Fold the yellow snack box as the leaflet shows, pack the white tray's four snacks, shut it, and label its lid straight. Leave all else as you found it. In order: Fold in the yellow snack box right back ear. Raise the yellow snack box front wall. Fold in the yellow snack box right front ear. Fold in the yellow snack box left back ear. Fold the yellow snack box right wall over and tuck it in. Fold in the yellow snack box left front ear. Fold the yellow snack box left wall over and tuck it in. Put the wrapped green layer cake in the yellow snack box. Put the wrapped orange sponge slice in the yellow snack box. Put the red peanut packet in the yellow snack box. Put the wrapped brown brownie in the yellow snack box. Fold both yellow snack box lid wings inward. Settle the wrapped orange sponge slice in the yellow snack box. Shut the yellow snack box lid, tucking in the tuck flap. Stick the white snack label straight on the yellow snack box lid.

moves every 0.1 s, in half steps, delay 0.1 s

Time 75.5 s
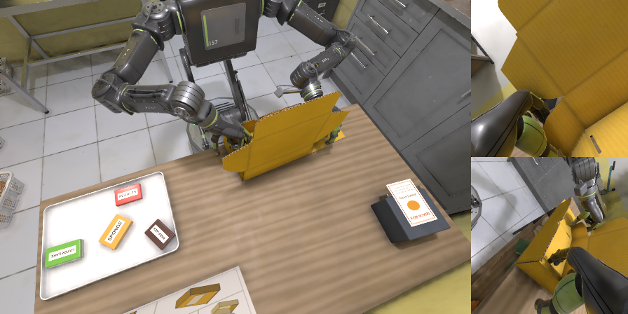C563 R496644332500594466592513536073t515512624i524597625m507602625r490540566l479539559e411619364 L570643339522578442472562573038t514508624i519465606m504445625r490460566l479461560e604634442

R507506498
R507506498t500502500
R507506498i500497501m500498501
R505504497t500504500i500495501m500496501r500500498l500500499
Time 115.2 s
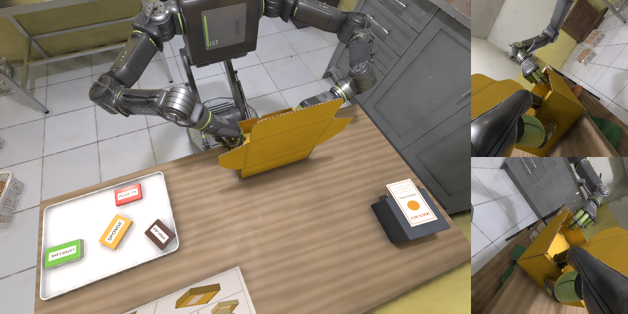C563 R496646334511595469593502537003t516547622i523565625m506565623r490544556l478542551e406623366 L554644353473588461592536517004t516453620i523435624m506434623r490457557l478458551e609617444

hold
L498498501500500500500
L496498499502498492500
L494500498507494481500
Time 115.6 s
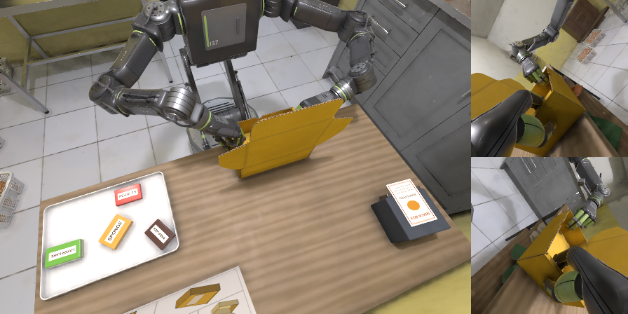C563 R496646334511595469593502537003t516547622i523565625m506565623r490544556l478542551e406623366 L554644353474588461592535518004t516453621i524434624m506434623r490457556l478458551e609617444

L492502498509492476500
L490504499509492476500t503472483i498519494m499511496
L490508499510492474500
L490510497510492472500
